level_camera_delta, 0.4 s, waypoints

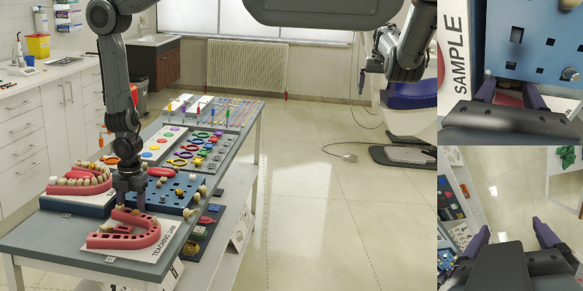R 576 385 1543, 0 100 0, 97 0 -24, 94. L -249 681 1184, 0 100 0, 97 0 -26, 54. Base. Camera 690, 1 37 93, 100 -3 0

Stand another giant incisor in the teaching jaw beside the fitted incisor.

R500500500 L500500500500500500491
